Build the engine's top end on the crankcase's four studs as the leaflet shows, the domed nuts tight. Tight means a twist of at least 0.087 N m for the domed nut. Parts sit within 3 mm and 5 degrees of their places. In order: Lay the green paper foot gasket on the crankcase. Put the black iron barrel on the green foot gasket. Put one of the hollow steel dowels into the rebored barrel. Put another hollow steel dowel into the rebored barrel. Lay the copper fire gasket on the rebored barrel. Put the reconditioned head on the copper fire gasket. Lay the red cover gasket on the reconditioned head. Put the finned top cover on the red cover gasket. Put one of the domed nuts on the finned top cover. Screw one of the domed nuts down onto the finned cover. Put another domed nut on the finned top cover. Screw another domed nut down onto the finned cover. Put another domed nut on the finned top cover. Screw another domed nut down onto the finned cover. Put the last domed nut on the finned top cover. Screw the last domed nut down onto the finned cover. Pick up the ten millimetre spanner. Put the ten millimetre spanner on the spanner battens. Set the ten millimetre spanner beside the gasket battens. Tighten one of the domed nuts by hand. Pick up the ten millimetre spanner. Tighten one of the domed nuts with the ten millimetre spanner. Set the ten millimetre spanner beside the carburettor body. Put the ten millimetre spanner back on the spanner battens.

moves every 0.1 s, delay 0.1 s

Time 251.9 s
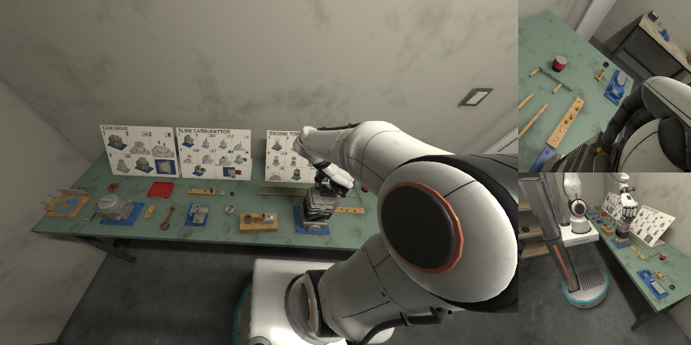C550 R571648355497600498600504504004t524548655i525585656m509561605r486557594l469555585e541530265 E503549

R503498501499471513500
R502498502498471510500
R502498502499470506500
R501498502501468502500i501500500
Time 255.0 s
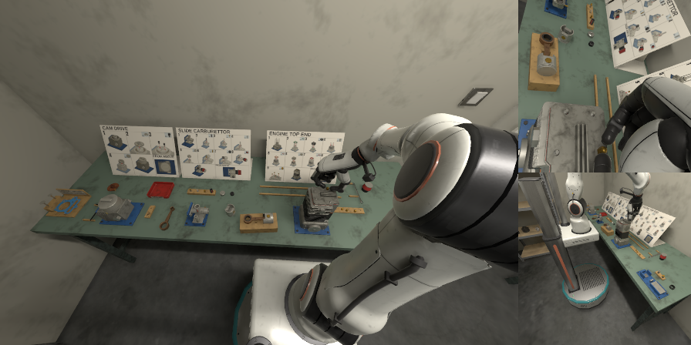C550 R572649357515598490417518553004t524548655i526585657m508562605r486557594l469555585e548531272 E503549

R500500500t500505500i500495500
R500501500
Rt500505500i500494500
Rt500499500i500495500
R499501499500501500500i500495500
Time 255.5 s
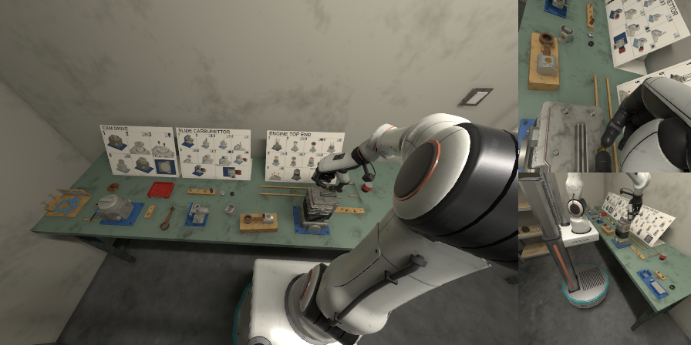C550 R572650358515598490417518553000t524552655i526581657m508561605r486557594l469555585e548532272 E503549

R500501499499503499500t500501499i500498499
R501501499498516498500t501506497i501496497m500501497r500500497l501500497
R502501499498529497500t502510495i502493495m500500495r500500496l501501496
R502500499499536498500t502511495i502491495r500500496
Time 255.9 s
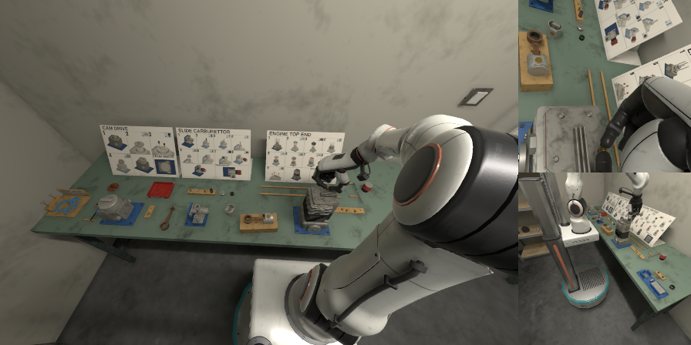C550 R572650358514598486428520566000t524552654i526579656m509562603r486557592l470556583e547531270 E503549

R502500498500538498500m500500495r500500496l501501496
R502500498500537499500m500500496r500500496
R501500497500534499500m500500496r500501496l501501497
R501500497500532499500m500500496r500501496l500501497
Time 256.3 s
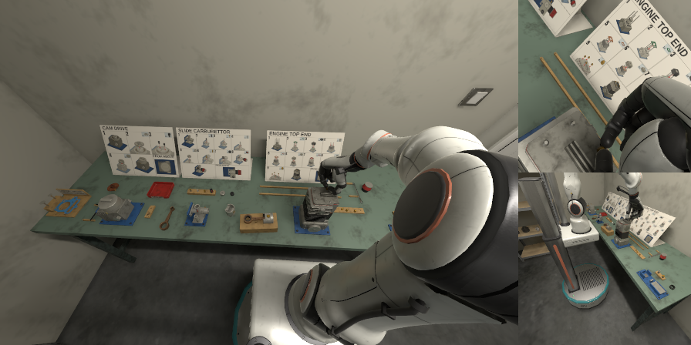C550 R573650357505598478473522594000t524553654i527579656m509562597r486557587l470557579e542530262 E503549

R501500497501530498500i501490495m500500496r500501496l500501497
R501501498500527498500m500500496r500501496l500501497
R500500498500526499500t501508497m500500496r500501496l500501497
R500500498500526499500
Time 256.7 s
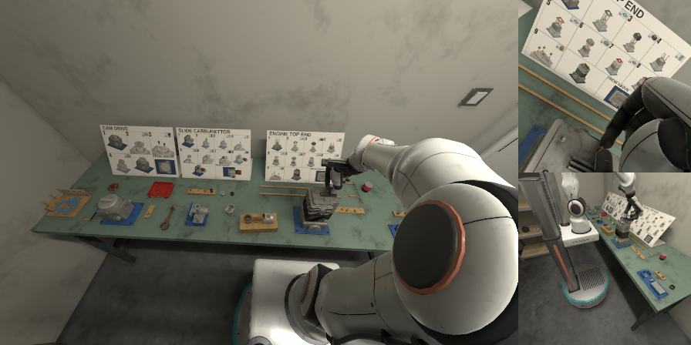C550 R573650357496598478516522596000t525554654i526579656m509562592r486558582l470558575e539530256 E503549

R500501498500525499500m500502498r499502498l500501498
R500501498499525499500
R500501497499526499500
R500501497499527499500
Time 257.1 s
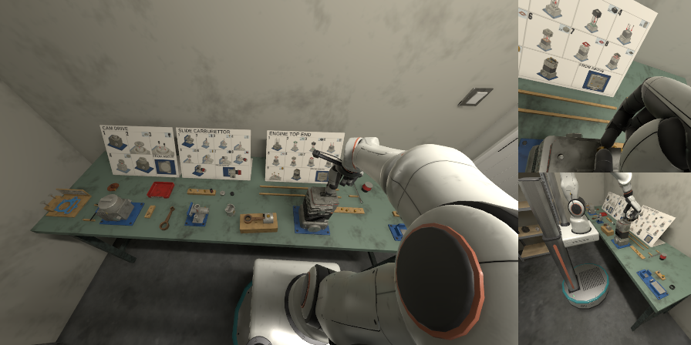C550 R572650356488598482551522583000t524554654i526579656m509563590r486560580l469559573e538531252 E503549

R500501497499528499500
R500501498499530498500
R499501498500531497500
R499501497500532497500
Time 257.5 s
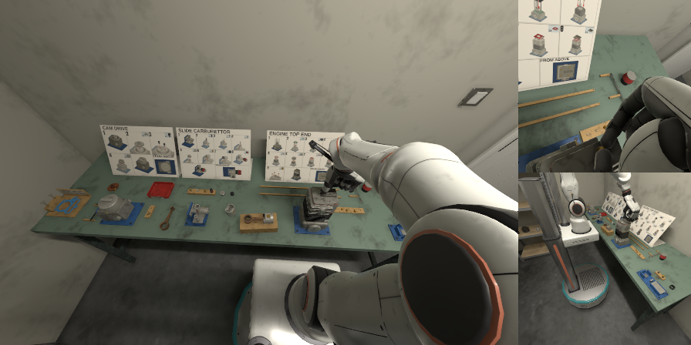C550 R572650356482598489582521554000t525553654i526579656m509564590r486560580l469559573e539531252 E503549

R498501497501531493500
R498502498501530488500
R497502499501529485500
R497502499499531483500
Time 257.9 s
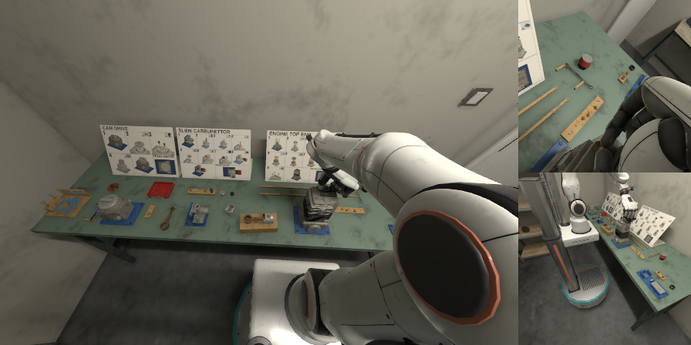C550 R572650356492600499599508511000t525554654i526578656m509564590r486560580l469559573e541530257 E503549

R497502500496534481500
R497502502494535481500
R498502503493537484500
R499502503493538488500
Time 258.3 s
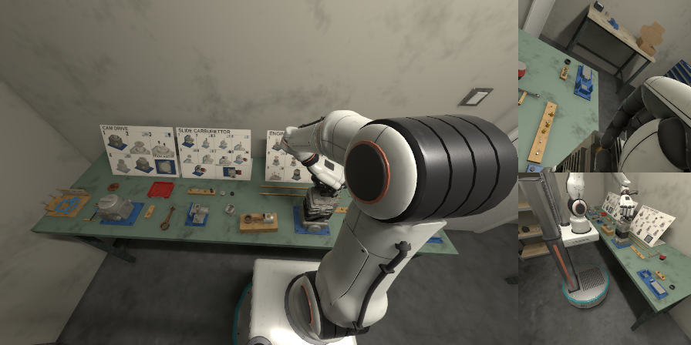C550 R571649355518598493590481462000t524553654i526578656m509564590r486560580l469559573e539533280 E503549

R501502503494543492500
R502502503496549497500
R503502502498553500500
R504502502499554501500
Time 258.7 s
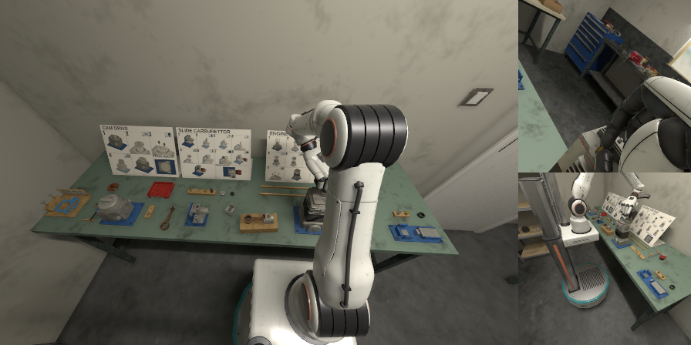C550 R570649355515595474545470416000t524553654i526578656m509564590r486560580l469559573e540544306 E503549

R504502501500554501500
R505502500500554500500
R505502500500553501500
R505502499500551501500
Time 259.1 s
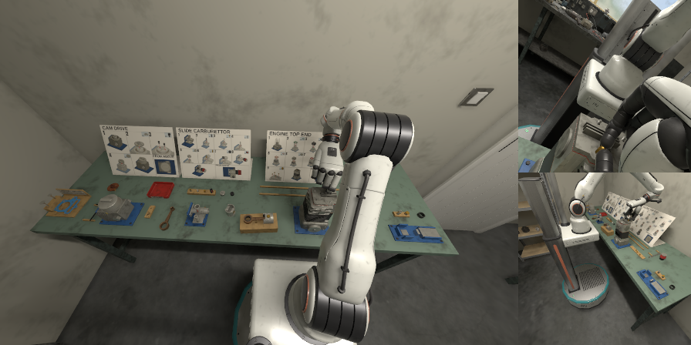C550 R570650356492595471470470409000t524554654i526578656m509564590r486560580l469559573e555553317 E503549

R504501498502547499500
R503501497505542496500
R502501497507535494500
R501501497505521496500
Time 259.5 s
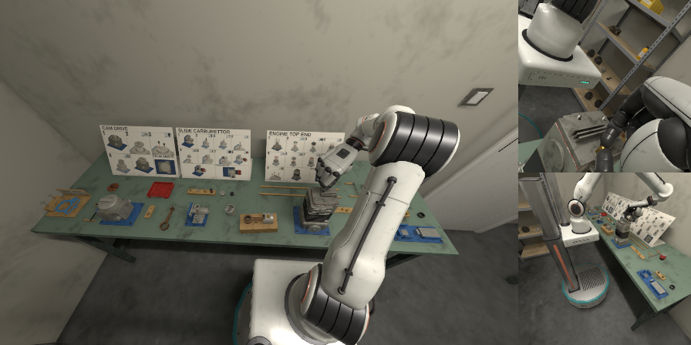C550 R570650357481597485419475446000t524554653i526578656m509564590r486560580l469559573e565550309 E503549

hold
hold
Rm500500499r500501499
R501499498t501504499i501496498
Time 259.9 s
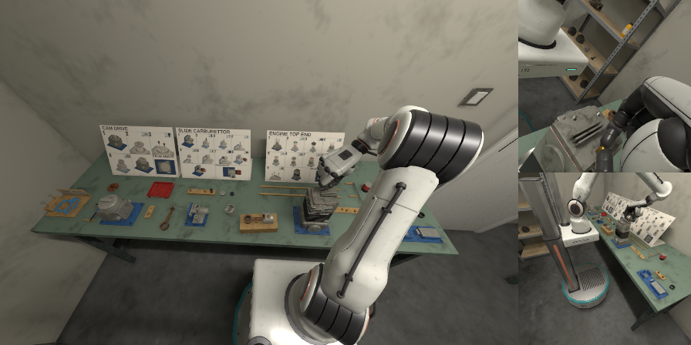C550 R570650358481598490413479455000t524554654i526578656m509564590r486560580l469559573e565546303 E503549

R501497498t500499500i500500501m500500501r500499500
R501495498i500501500m500500501r500499500
R501494498500496501500t500498500i500502500
R500495499498483504500t500497500i500503499
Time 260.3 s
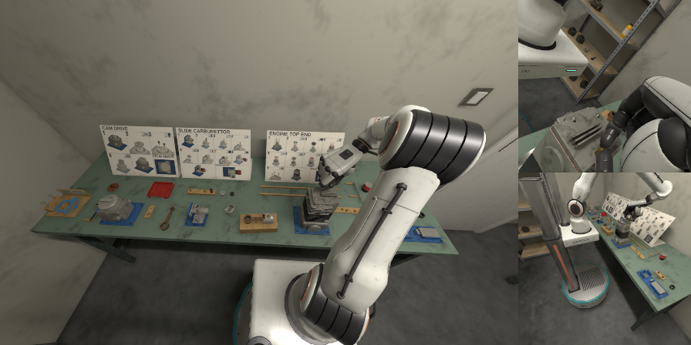C550 R570648357481598490414479454000t524553654i526579657m509564590r486560580l469560572e565546303 E503549

R499497500495471506500t500496500i499505500m500500503r500499506l501498505
R498499501495463505500m500498510r500499505l500498504
R497501500496458502500m500497511r500498510l501497508
R496501499498454500500i500501500m500497507l500499505
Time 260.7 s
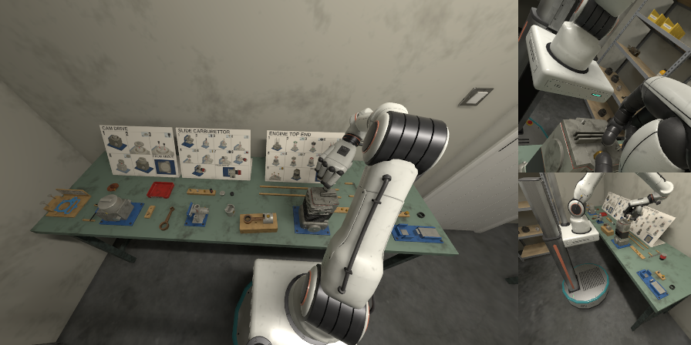C550 R570647357482596478444471423003t524549654i525584657m509562596r486559585l469558577e563551311 E503549

R496500498499450499500t501500501m500499505r500499506l500501504
R496500497499446499500t501500501r500500503l500500502
R497500497499444499500r500500503l501500502
R498499496499443498500m500501502
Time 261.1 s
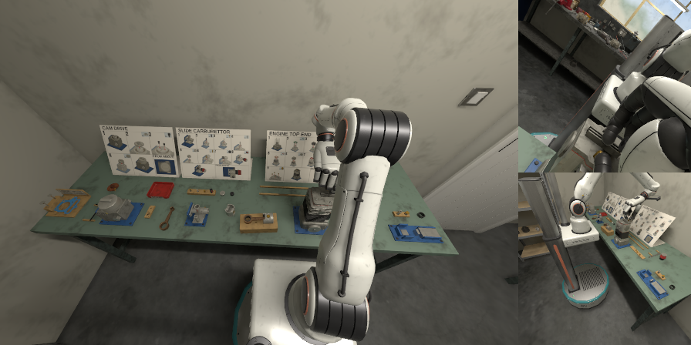C550 R570647356502596471512471405003t524549655i525585657m509560603r486557592l469557582e550550314 E503549

R499498496499443498500l501499502
R500498496500446500500m500501502
R501499497504453505500m500501502
R502500497507461511500
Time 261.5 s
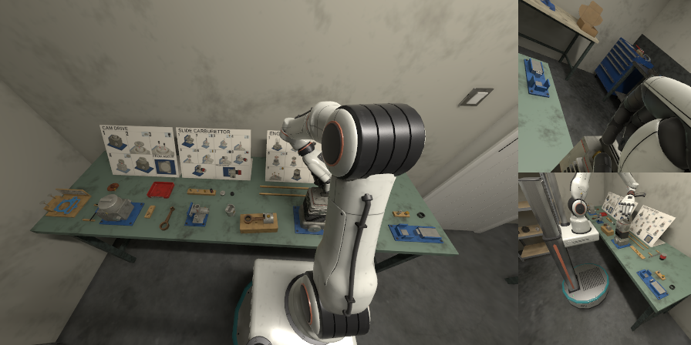C550 R572647355522596482578472444003t524549655i525585657m509561604r486557594l470556584e538540298 E503549

R503500497507465515500
R503499497505465518500
R504498498504464521500
R504497499502465520500
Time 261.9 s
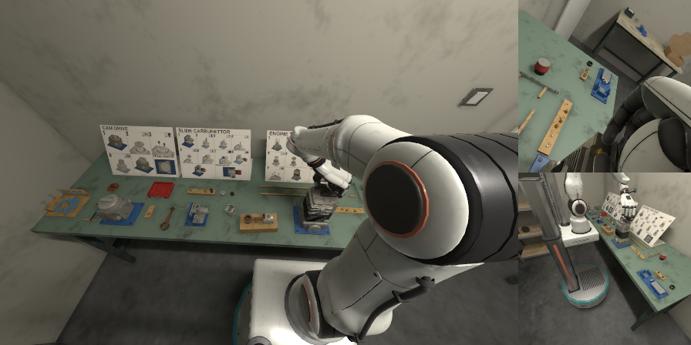C550 R572648355503600497600496492003t524549655i525585657m509561606r486557594l470556584e540531271 E503549

R503497500500469516500
R502498501498472513500
R502498502498471510500
R502498502500469505500
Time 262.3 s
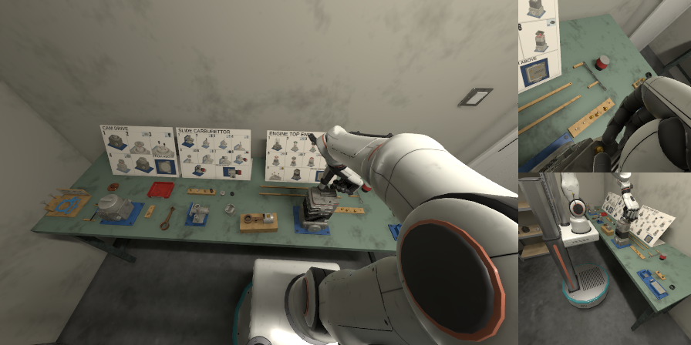C550 R571648355482598491591520537003t524549655i525585657m509561606r486557594l470556584e540530255 E503549

R501498501501468501500
R501499501502468500500
R501499502502470501500
R500499501501473501500
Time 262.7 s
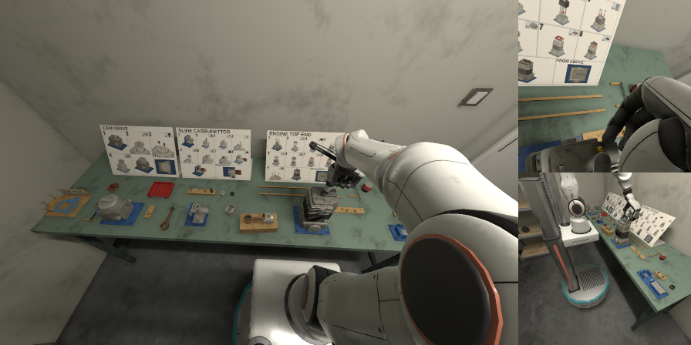C550 R572647356486598483563522575003t524549655i525585657m509561606r486557594l470556584e539531251 E503549

R500499501501474500500
R500499501501474500500
R500500502501474501500
R500500502501473501500
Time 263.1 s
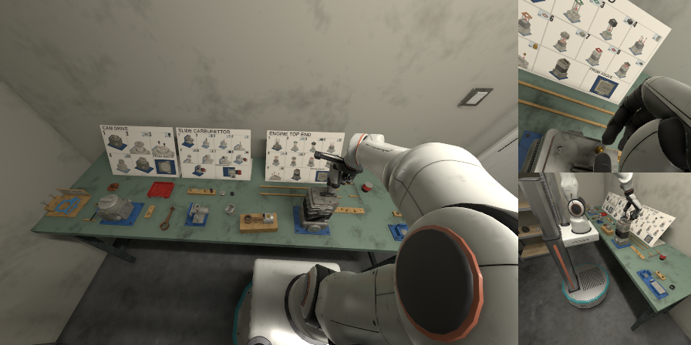C550 R572647356495598478529522593003t524549655i525585657m509561606r486557594l470556584e538531252 E503549

R500499501501473501500
R499499501501472502500
R499500501500471502500
R499500501500469501500
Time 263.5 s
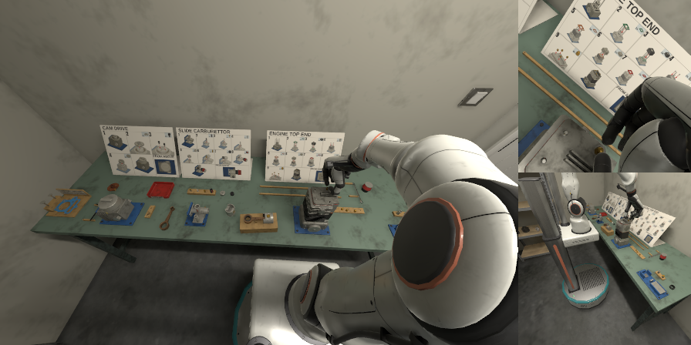C550 R573647357503598478488522597003t524549655i525585657m509561606r486557594l470556584e539530256 E503549

R498500501500466501500
R498500500500465502500
R498502500501463503500
R498506500502462503500
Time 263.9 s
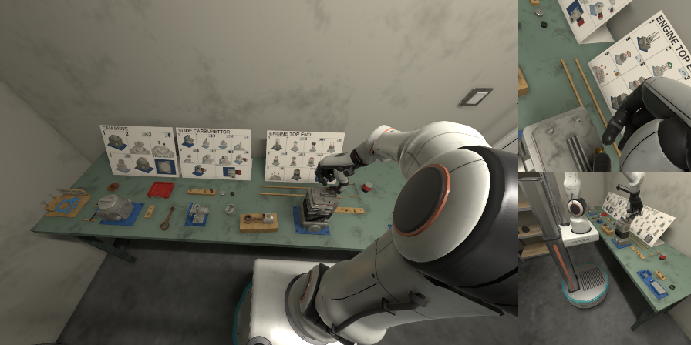C550 R572647357514598483442522578003t524549655i525585657m509561606r486557594l470556584e543530263 E503549

R499507500502469503500
R500504500501484503500
hold
R500500499499500501500
